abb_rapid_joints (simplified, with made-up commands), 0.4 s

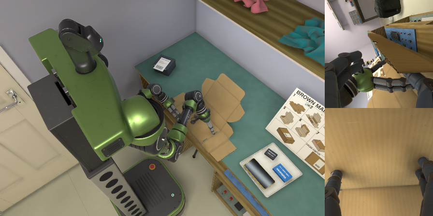R joints -32 12 80 -38 -105 -62, 502 -48 777, 14 1 -99, -1 100 1, 126, tips 0 -76 145, 12 75 146, -12 74 147. L joints 5 -16 101 39 -71 -113, 396 45 832, 7 -97 -25, 41 25 -88, 60, tips 0 39 146, 12 -38 147, -12 -38 147. Torso joints 640. Base. Camera -48 -636 2121, 25 52 -82, 82 -57 -11
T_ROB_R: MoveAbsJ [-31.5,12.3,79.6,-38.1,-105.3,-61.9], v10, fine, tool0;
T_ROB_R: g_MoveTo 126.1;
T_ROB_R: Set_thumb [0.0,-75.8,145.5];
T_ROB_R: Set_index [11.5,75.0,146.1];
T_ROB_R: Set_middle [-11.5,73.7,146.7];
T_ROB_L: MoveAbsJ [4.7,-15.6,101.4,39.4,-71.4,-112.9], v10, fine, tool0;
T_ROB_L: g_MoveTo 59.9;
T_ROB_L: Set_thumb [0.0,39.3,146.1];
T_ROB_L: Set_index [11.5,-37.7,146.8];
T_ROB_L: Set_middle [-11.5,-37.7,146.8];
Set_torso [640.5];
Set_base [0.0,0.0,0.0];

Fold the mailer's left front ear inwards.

T_ROB_R: MoveAbsJ [-31.9,12.3,77.3,-38.3,-103.8,-60.4], v30, fine, tool0;
T_ROB_R: g_MoveTo 118.3;
T_ROB_R: Set_thumb [0.0,-62.8,149.5];
T_ROB_R: Set_index [11.5,57.0,152.1];
T_ROB_R: Set_middle [-11.5,73.6,146.8];
T_ROB_L: MoveAbsJ [12.9,-11.3,99.4,40.0,-79.7,-113.4], v150, fine, tool0;
T_ROB_L: g_MoveTo 60.2;
T_ROB_L: Set_thumb [0.0,39.3,145.1];
T_ROB_L: Set_index [11.5,-37.6,146.3];
T_ROB_L: Set_middle [-11.5,-37.6,146.3];
Set_torso [639.4];
